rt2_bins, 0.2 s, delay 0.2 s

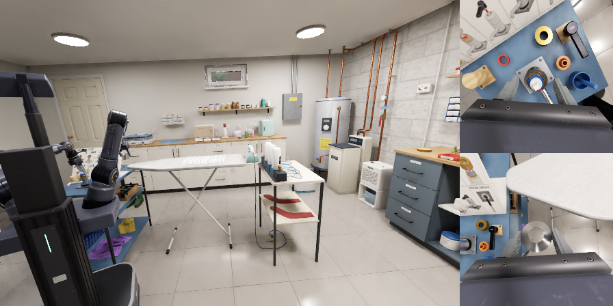R 460 -281 235, 49 -17 -86, -33 -94 0, 57. L 571 47 129, 14 -22 -97, -85 -53 0, 66. Base. Camera -1174 -454 543, 88 -41 -23, -43 -90 -5

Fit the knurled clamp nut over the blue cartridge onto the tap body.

0 128 128 128 128 128 128 134 135 114 128 132 137 179 101 128 128 128
